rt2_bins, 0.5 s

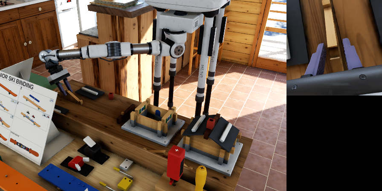R 694 -435 30, 4 53 -85, 100 -8 0, 32. Base. Camera 1568 524 750, -75 -41 -52, -48 88 0

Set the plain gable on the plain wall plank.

0 128 128 122 128 128 127 180 128 128 128
